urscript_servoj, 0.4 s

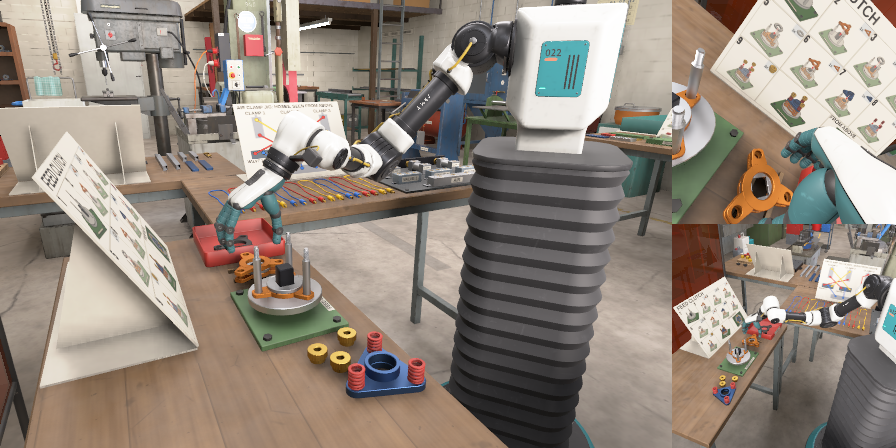R joints 13 38 95 13 -78 42, 483 -500 69, 0 0 -100, 77 -63 1, 75, tips 15 2 124, 21 91 126, 4 92 125, -12 93 122, -27 94 108. Torso joints 396. Base. Camera 1135 -44 373, -87 -38 -33, -40 92 1
servoj([0.2234, 0.6546, 1.6616, 0.2317, -1.3631, 0.7269])
rq_move(55)
set_thumb([0.015, 0.002, 0.124])
set_index([0.021, 0.091, 0.126])
set_middle([0.004, 0.092, 0.125])
set_ring([-0.012, 0.093, 0.122])
set_little([-0.027, 0.094, 0.108])
set_torso([0.396])
set_base([0.000, 0.000, 0.0000])

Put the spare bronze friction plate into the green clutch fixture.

servoj([0.2194, 0.6422, 1.6414, 0.2245, -1.3435, 0.7231])
rq_move(56)
set_thumb([0.015, 0.002, 0.125])
set_index([0.021, 0.092, 0.125])
set_middle([0.004, 0.093, 0.125])
set_ring([-0.012, 0.092, 0.122])
set_base([0.000, 0.000, 0.0001])
